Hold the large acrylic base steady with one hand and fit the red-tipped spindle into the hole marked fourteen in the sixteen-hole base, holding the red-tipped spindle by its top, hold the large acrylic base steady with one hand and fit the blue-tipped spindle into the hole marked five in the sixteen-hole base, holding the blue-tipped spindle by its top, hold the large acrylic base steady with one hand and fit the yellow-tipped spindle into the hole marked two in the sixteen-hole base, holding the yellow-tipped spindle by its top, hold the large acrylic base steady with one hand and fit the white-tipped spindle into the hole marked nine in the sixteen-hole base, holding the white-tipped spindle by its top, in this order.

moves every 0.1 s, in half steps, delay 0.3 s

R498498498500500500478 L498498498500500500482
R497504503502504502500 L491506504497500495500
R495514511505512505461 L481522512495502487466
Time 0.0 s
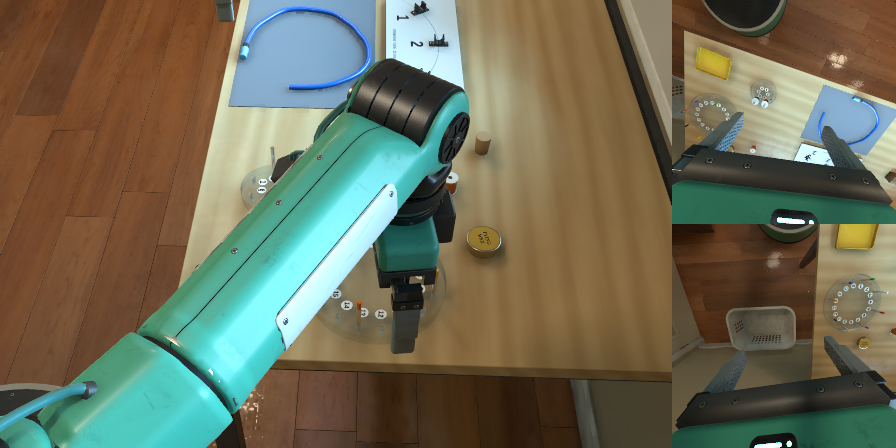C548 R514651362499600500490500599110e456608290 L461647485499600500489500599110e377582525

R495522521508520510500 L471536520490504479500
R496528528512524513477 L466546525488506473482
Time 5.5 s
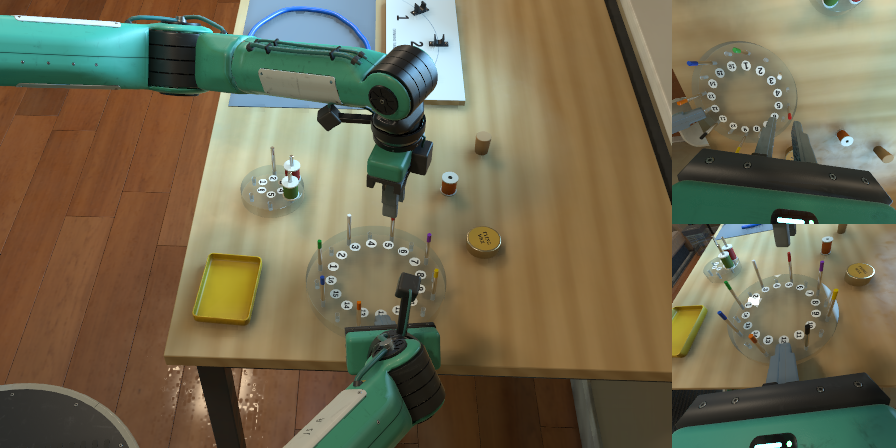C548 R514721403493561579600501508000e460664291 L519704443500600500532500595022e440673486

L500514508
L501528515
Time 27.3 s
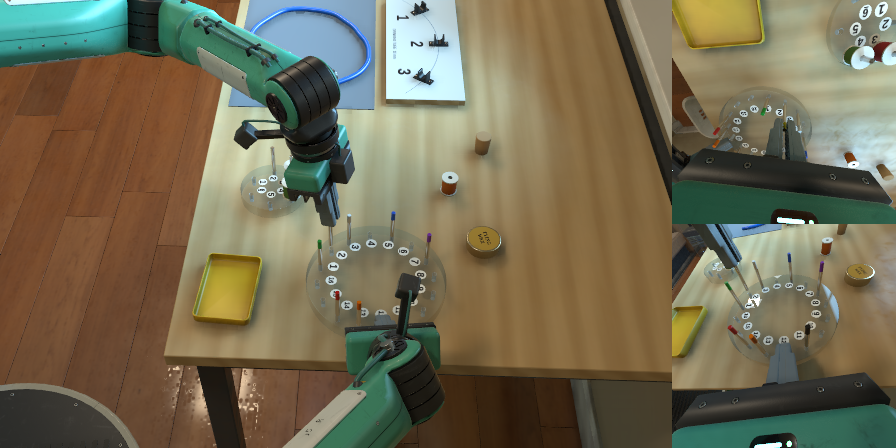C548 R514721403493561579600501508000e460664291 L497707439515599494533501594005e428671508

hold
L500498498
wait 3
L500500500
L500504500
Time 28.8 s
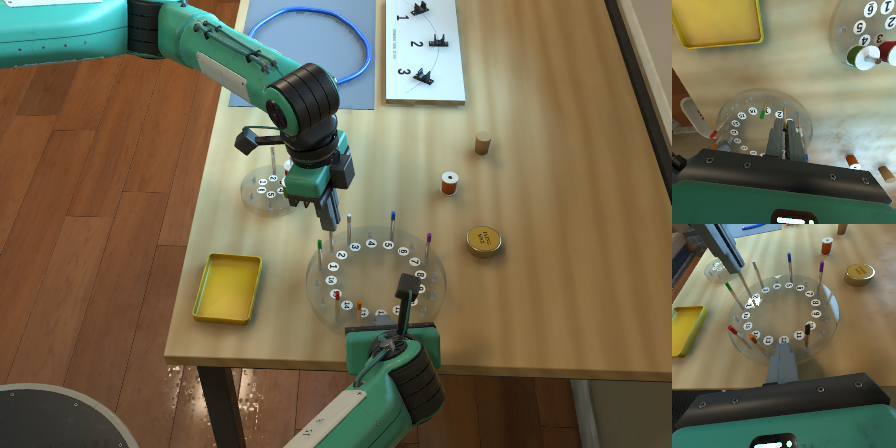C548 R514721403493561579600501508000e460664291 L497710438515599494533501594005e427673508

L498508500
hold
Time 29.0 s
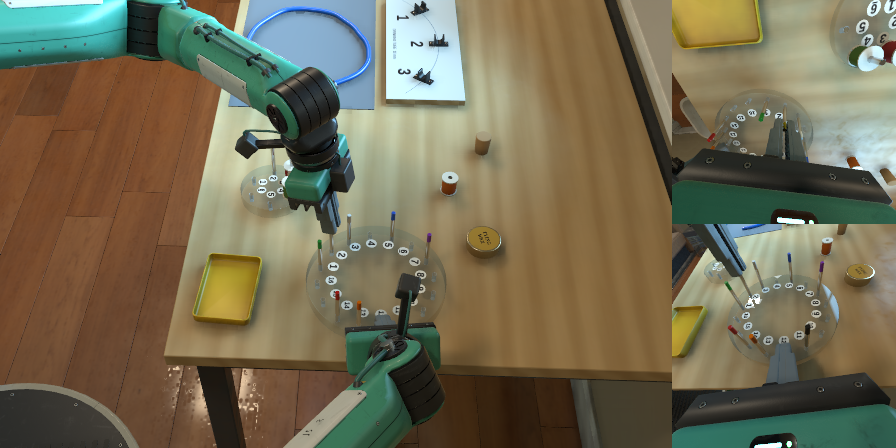C548 R514721403493561579600501508000e460664291 L497711438515599494533501594005e427673508

hold
L500500500500500502517
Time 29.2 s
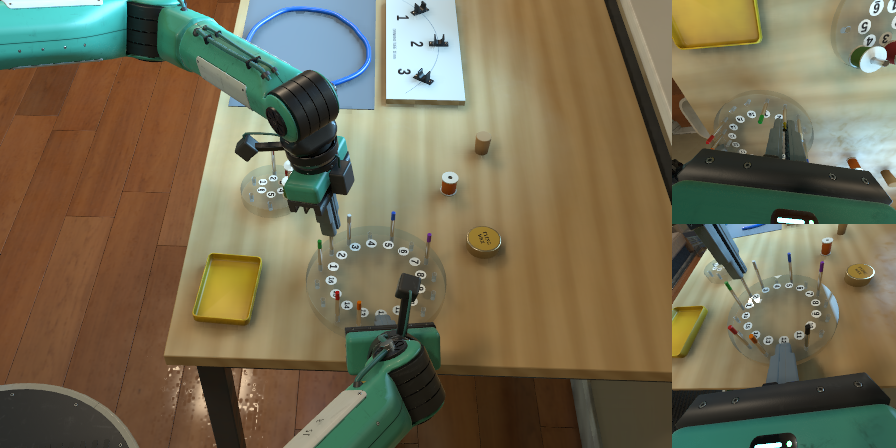C548 R514721403493561579600501508000e460664291 L497713439515599494533501594005e427674508

hold
hold
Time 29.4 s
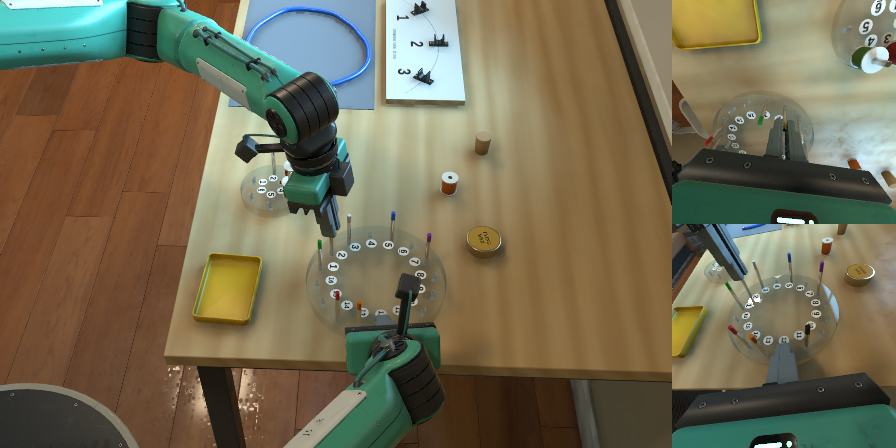C548 R514721403493561579600501508000e460664291 L497713439515599494533501594005e427674508

hold
L498496500
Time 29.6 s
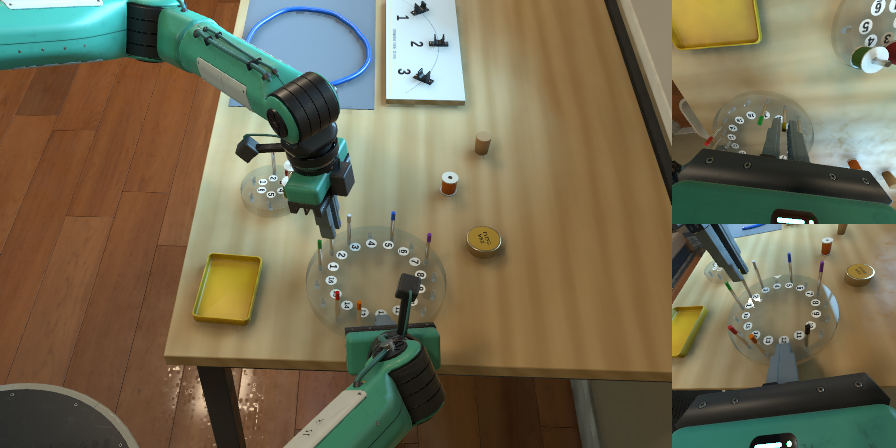C548 R514721403493561579600501508000e460664291 L497713439514599494533501594022e427674508

L498480500e506486499
L502464502
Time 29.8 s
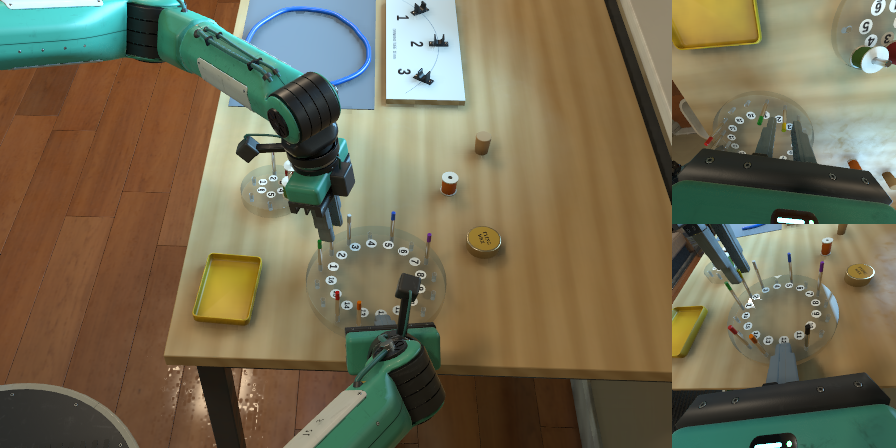C548 R514721403493561579600501508000e460664291 L497713439514599494533501594022e427674508

L510462508503500507500
L521474517507500516500
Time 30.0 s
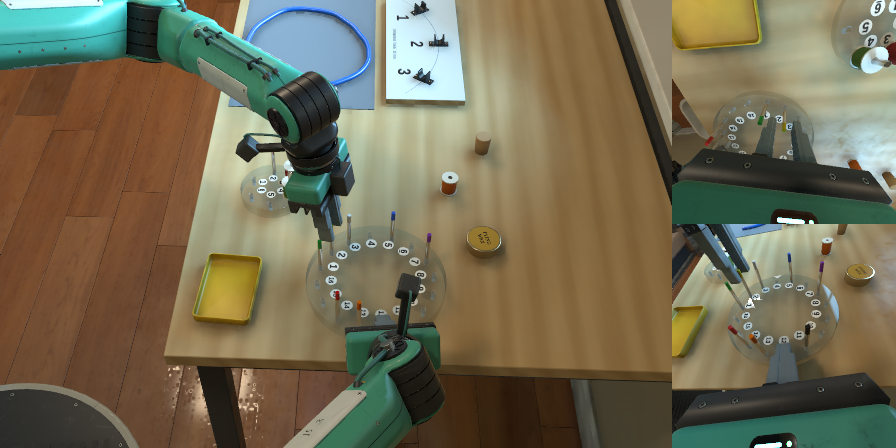C548 R514721403493561579600501508000e460664291 L497711439514599494533501594022e427673508

L528490522508498520500
L527504524508498520500
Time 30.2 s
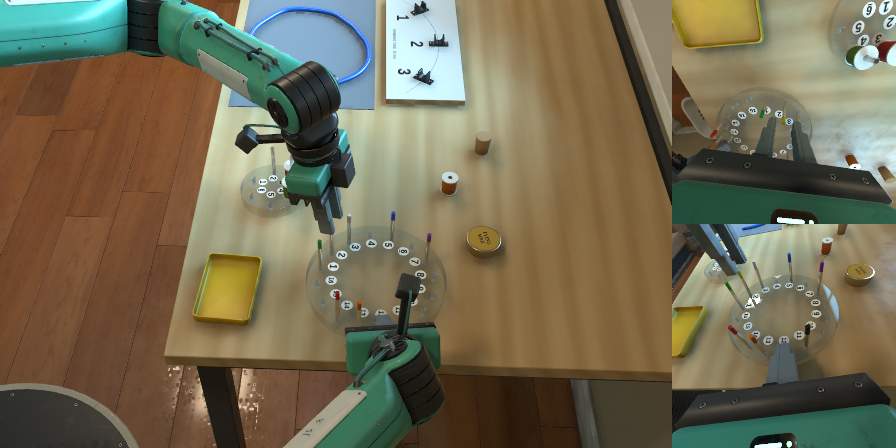C548 R514721403493561579600501508000e460664291 L498707439513599494533501594022e428670508

L517510516505500513500
L505510505
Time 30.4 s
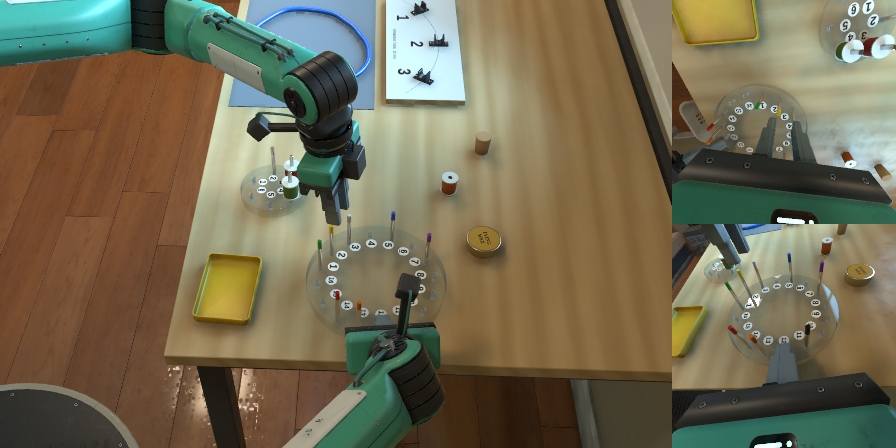C548 R514721403493561579600501508000e460664291 L501706442505600497532501595022e432668505

L500506500
R498508500
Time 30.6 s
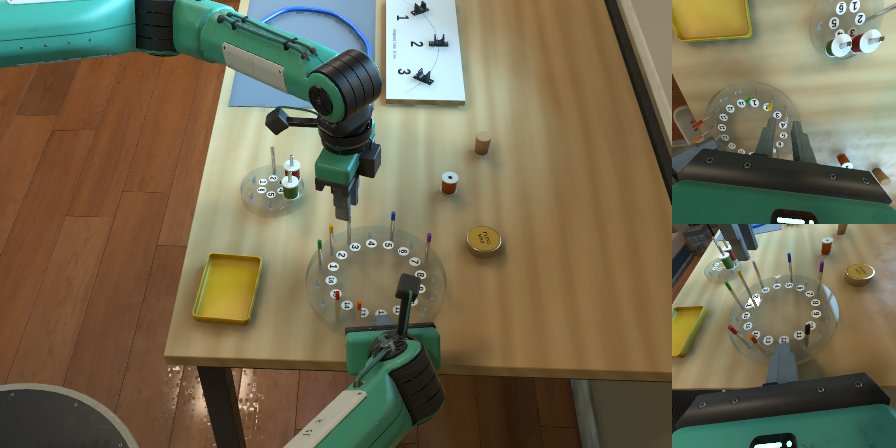C548 R514721403493561579600501508000e460664291 L503707444499600499532501595022e434667502

hold
hold
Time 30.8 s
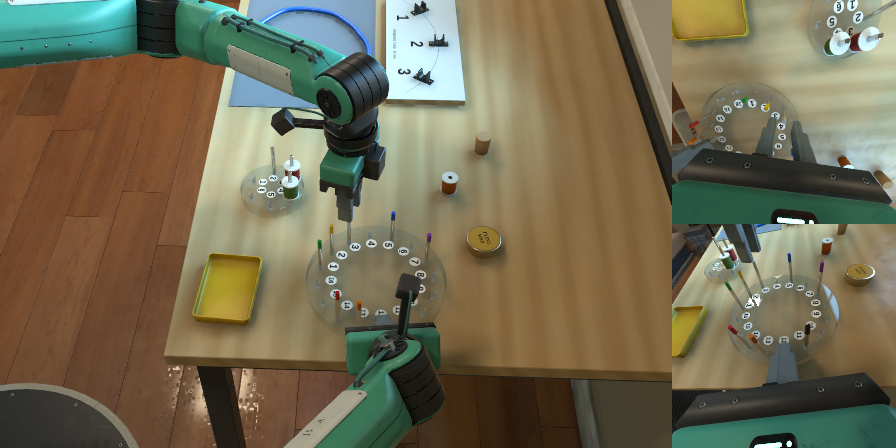C548 R514721403493561579600501508000e460664291 L503708444499600499532501595022e434667502

R498510500
L498504500
L498514500
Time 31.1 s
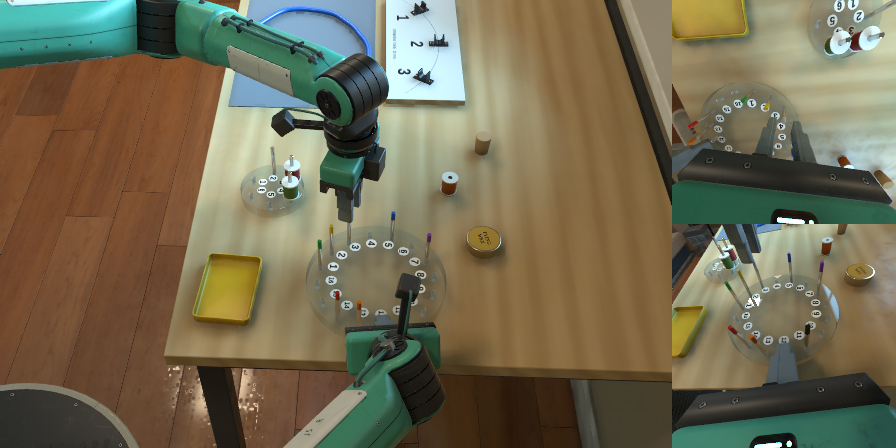C548 R514721403493561579600501508000e460664291 L503708444499600499532501595022e434667502

L498520500
L498520500
L500514500
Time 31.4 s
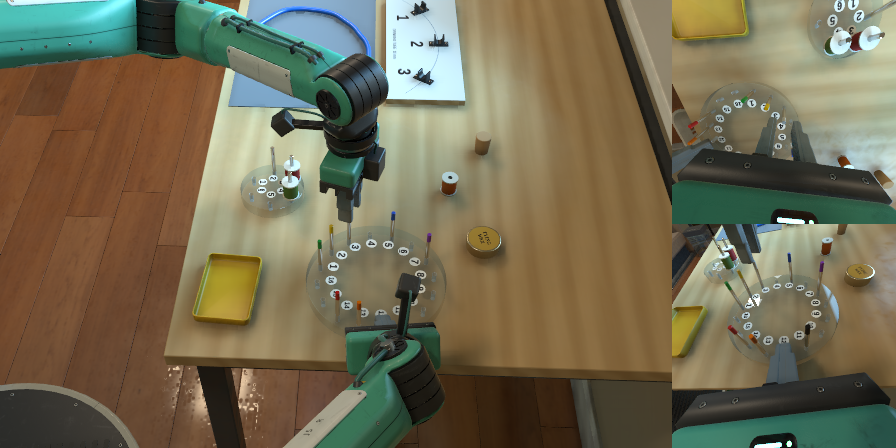C548 R514721403493561579600501508000e460664291 L503709444499600499532501595022e433668502

L500508500
hold
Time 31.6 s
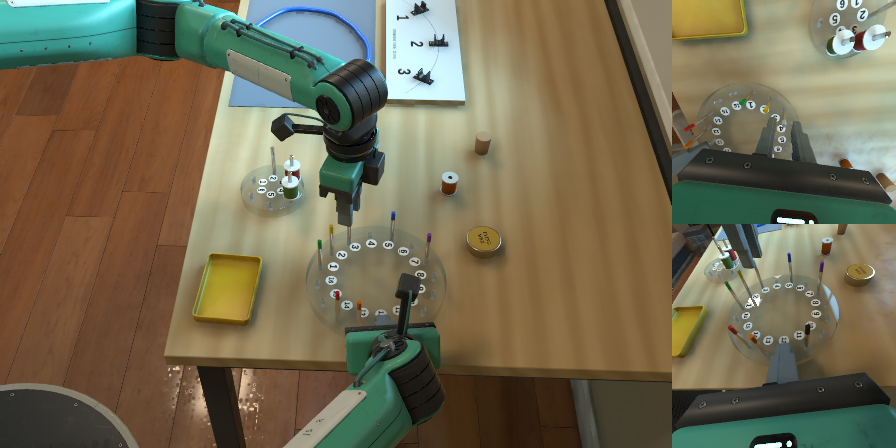C548 R514721403493561579600501508000e460664291 L503711444499600499532501595022e433669502

hold
L500498500500500500478
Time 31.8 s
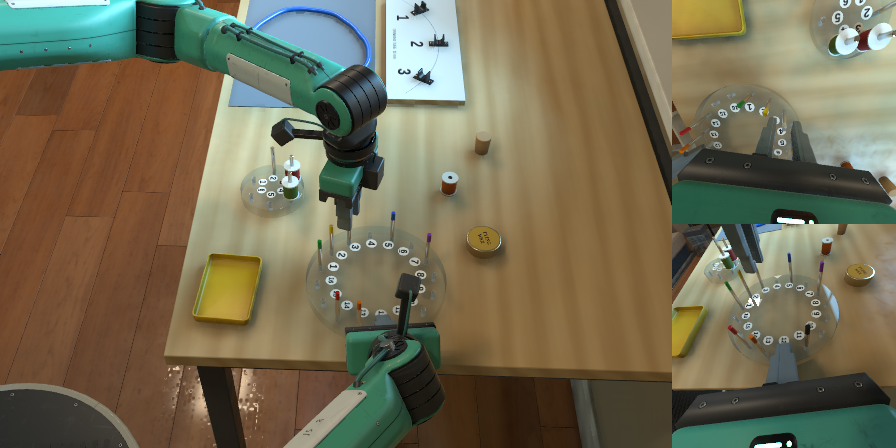C548 R514721403493561579600501508000e460664291 L503712444499600499532501595022e433670502

hold
hold
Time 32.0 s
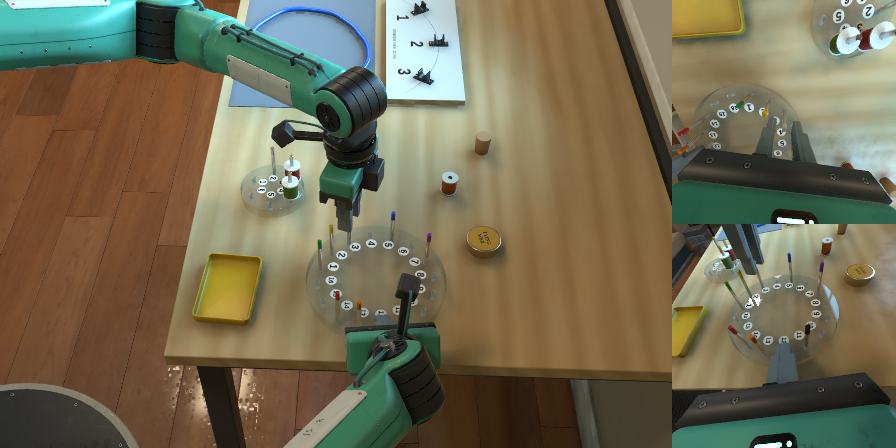C548 R514721403493561579600501508000e460664291 L503713444499600499532501595022e433670502

hold
hold
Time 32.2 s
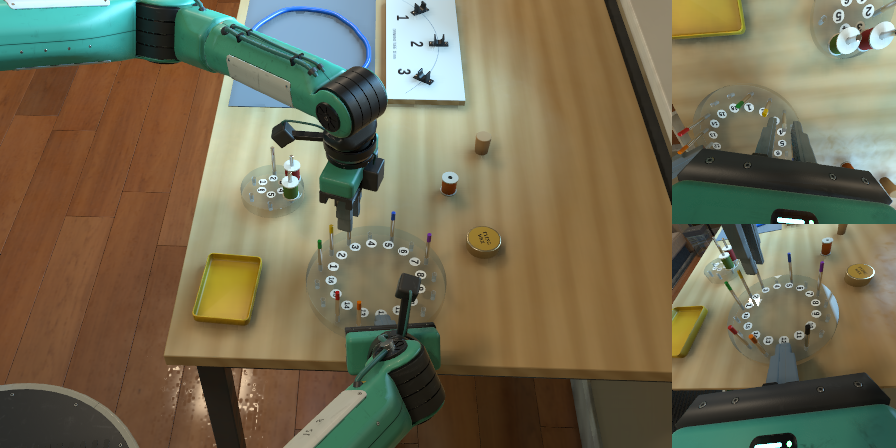C548 R514721403493561579600501508000e460664291 L503713444499600499532501595005e433670502

hold
L498488500
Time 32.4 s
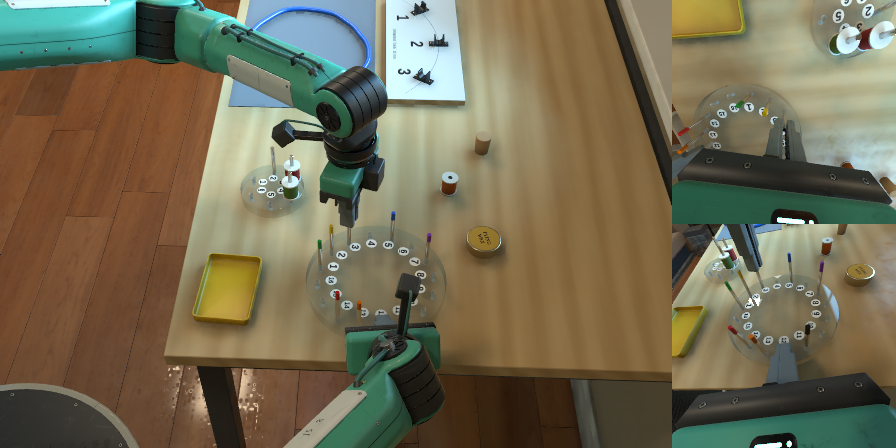C548 R514721403493561579600501508000e460664291 L503713444499600499532501595005e433670502

L498476500
L500468500
L503466497
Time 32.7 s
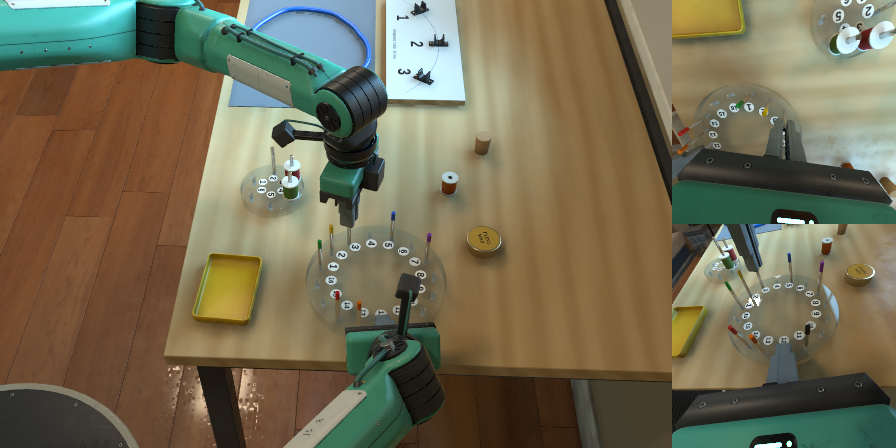C548 R514721403493561579600501508000e460664291 L503712444499600499532501595005e433669502

L520474482
L541484464
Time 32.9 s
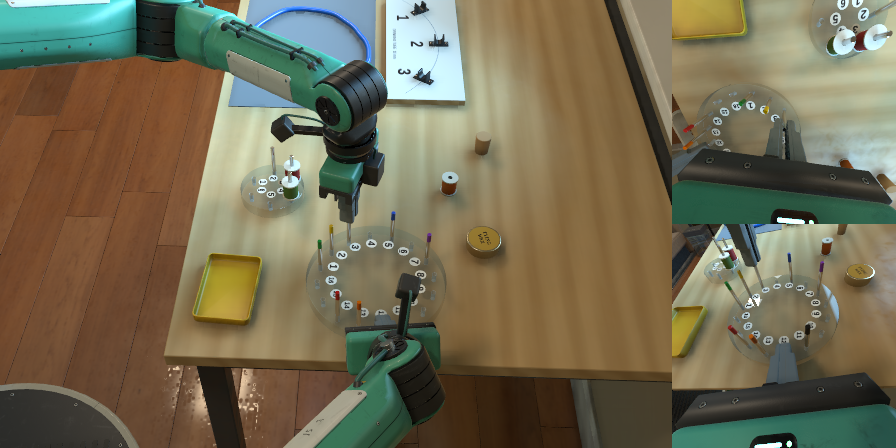C548 R514721403493561579600501508000e460664291 L503709444499600499532501595005e433668502

L561492446
L573496436502500498500
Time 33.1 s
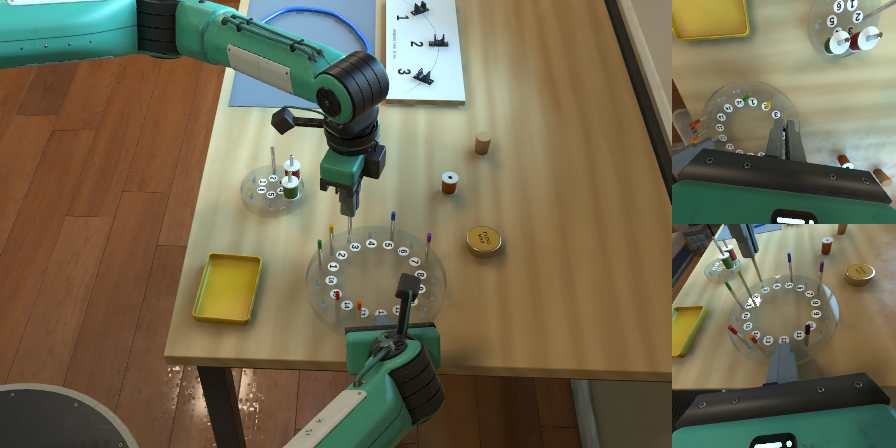C548 R514721403493561579600501508000e460664291 L505706442499600499532501595005e435667500

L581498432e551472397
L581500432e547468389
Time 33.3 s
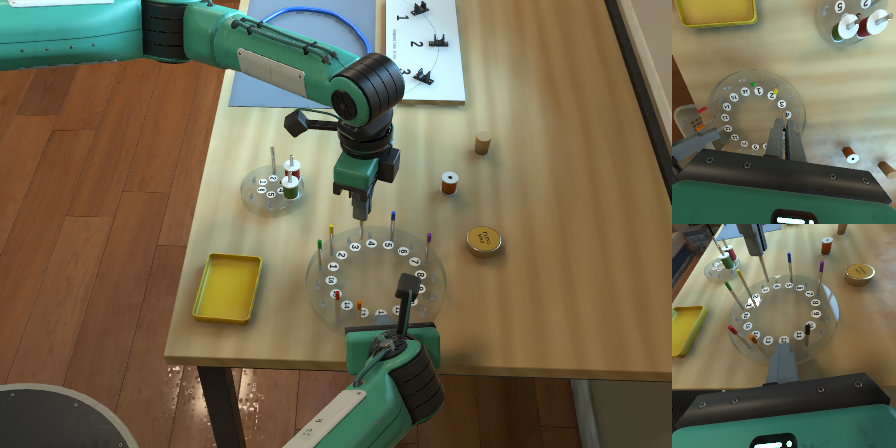C548 R514721403493561579600501508000e460664291 L511705437498600499532502595005e440665493

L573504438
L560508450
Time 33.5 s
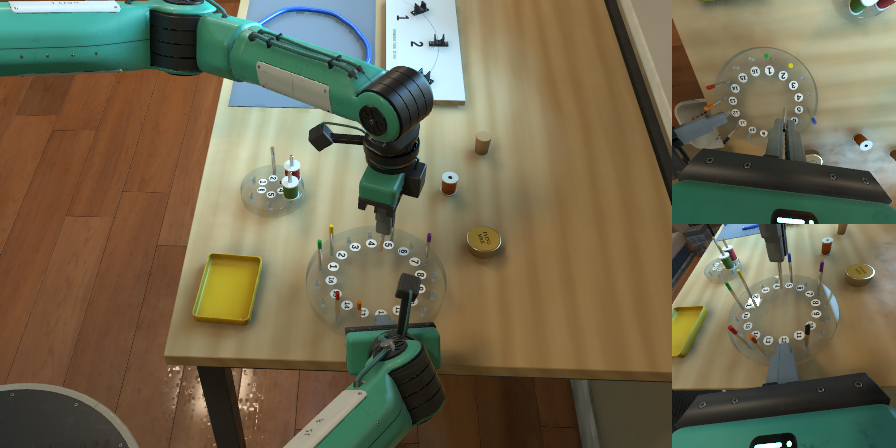C548 R514721403493561579600501508000e460664291 L520705430498600500532501595005e446662482

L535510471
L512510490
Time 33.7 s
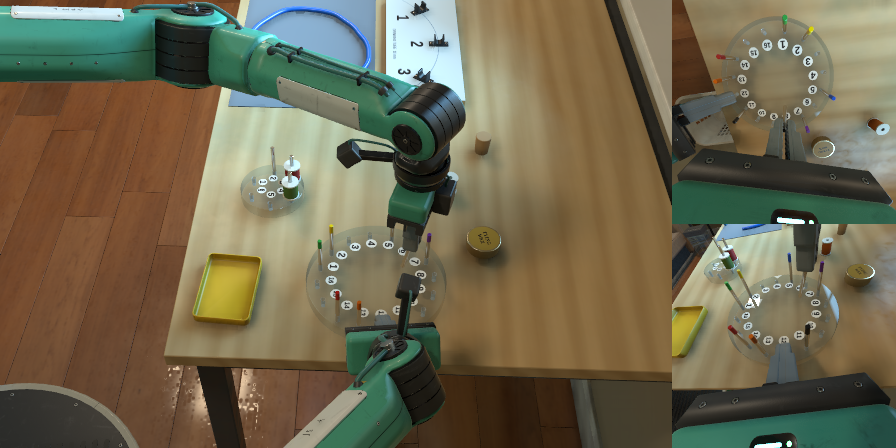C548 R514721403493561579600501508000e460664291 L528705423498600500532501595005e450659470

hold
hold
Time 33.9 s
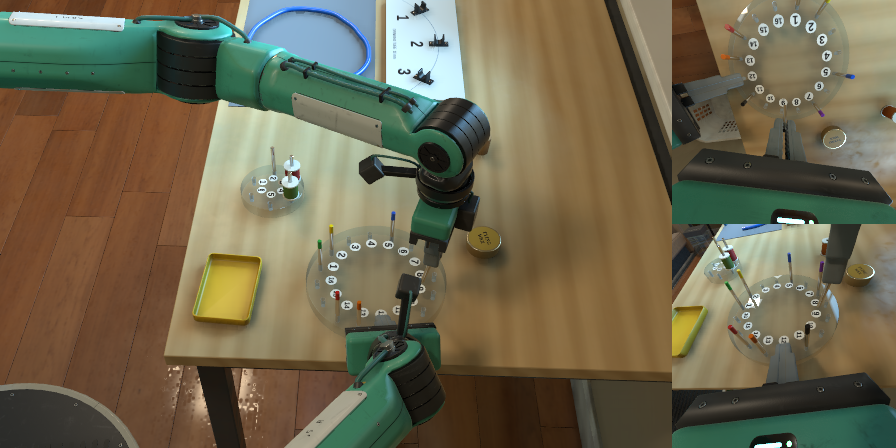C548 R515721403493561579600501508000e460664291 L533706419498600500532501595005e452658462

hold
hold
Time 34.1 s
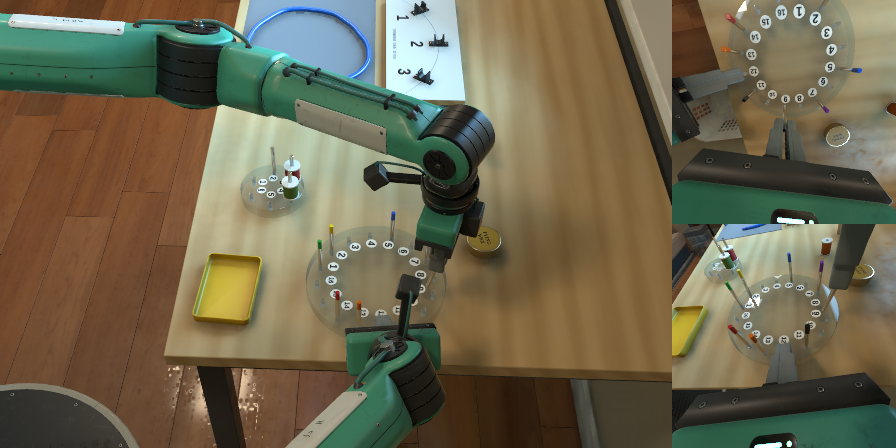C548 R514721403493561579600501508000e460664291 L533707419499600500532500595005e452658462

L498500500496500491500
L498498500492500480500
L498498502491500477500
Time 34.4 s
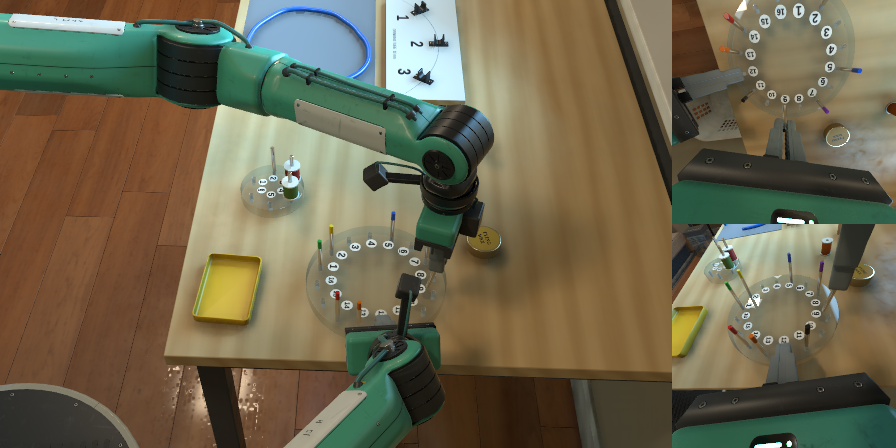C548 R514721403493561579600501508000e460664291 L533707419499600500532500595005e452658462

L498498502492500480500
L498498500494500489500
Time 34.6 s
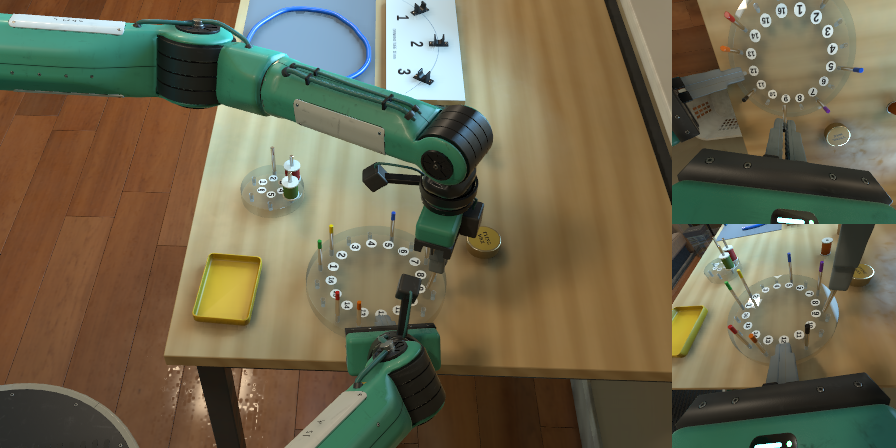C548 R515721403493561579600501508000e460664291 L533707419504600498532500595005e450660468

hold
hold
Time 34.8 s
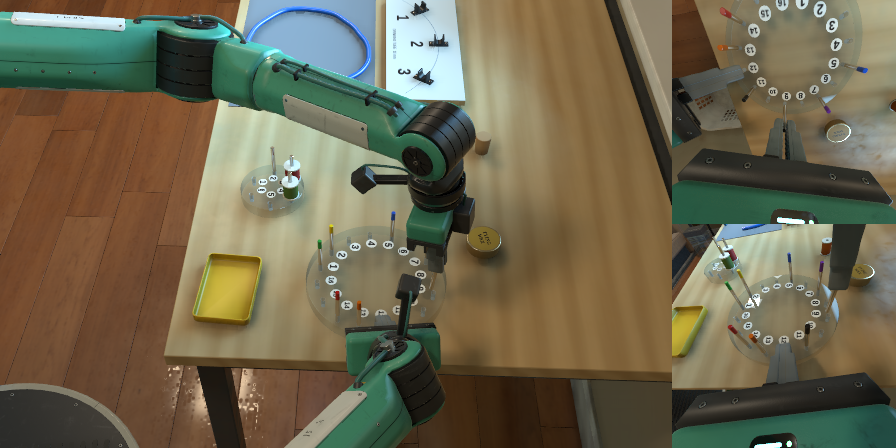C548 R514721403493561579600501508000e460664291 L533707419512599495532500595005e449663473

hold
L500502502
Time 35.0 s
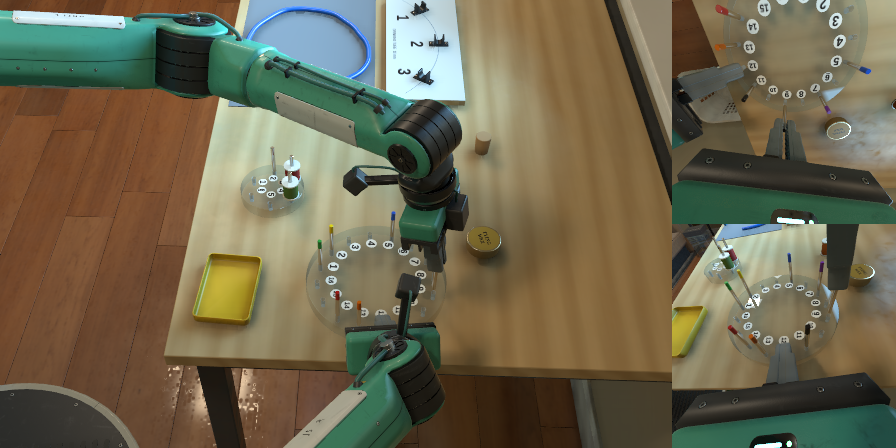C548 R514721403493561579600501508000e460664291 L533707419516599494532501595005e448663474

L500504502
L500508502
L500510502
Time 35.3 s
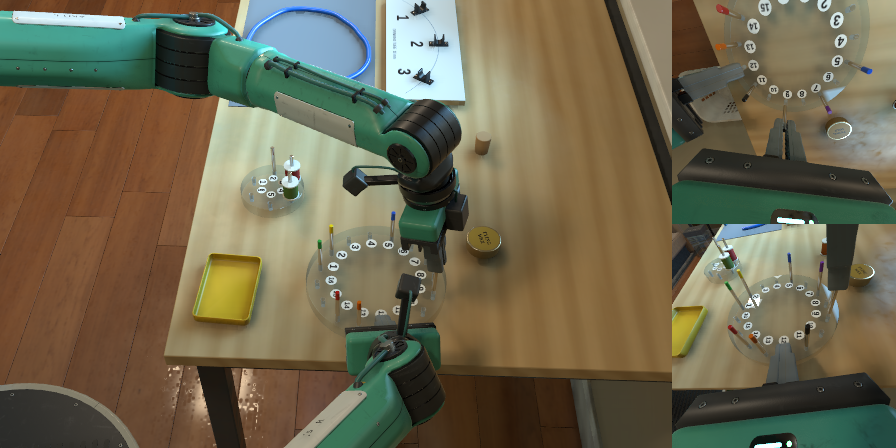C548 R514721403493561579600501508000e460664291 L533707419516599494532501595005e448663474

L498512502
L498510500
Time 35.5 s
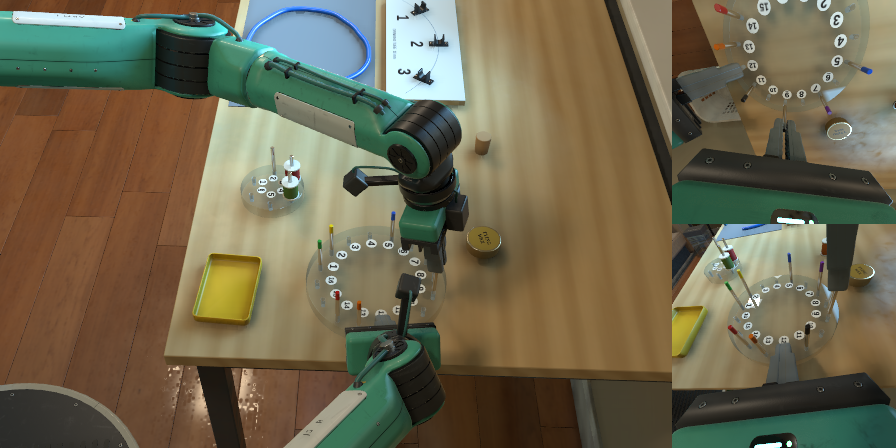C548 R514721403493561579600501508000e460664291 L533708419516599494532501595005e448664474

L498510500
L498510500
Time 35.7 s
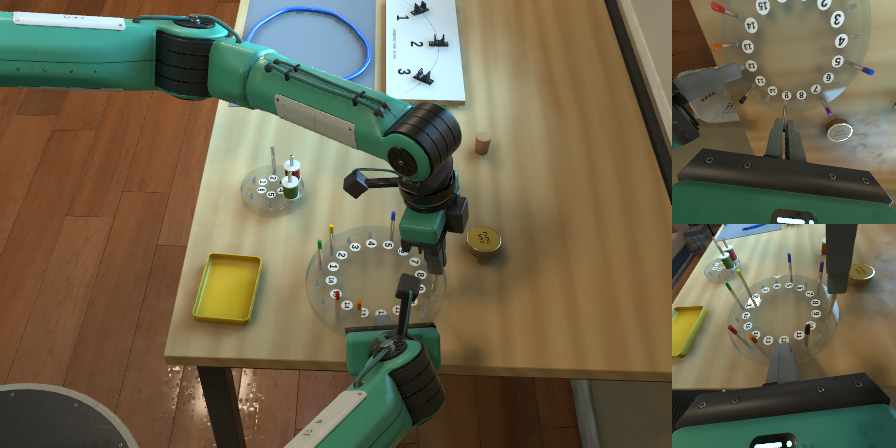C548 R514721403493561579600501508000e460664291 L533709419516599494532501595005e448664474

L498512502
L498512502
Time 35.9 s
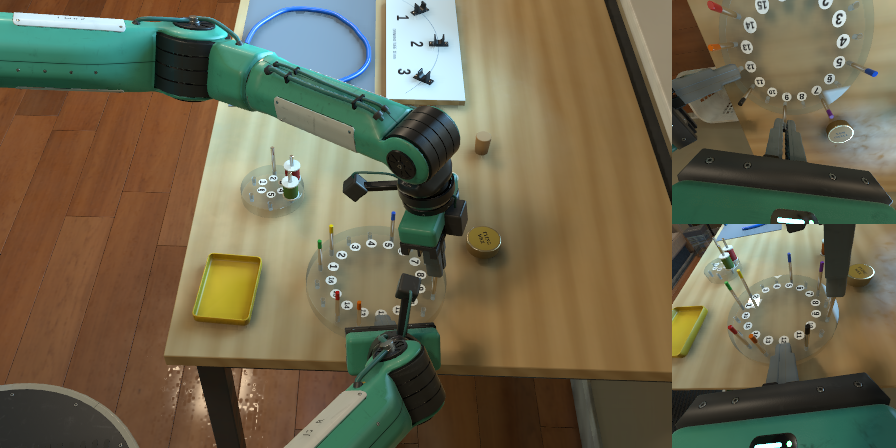C548 R514721403493561579600501508000e460664291 L533710419516599494532501595005e448665474

hold
hold
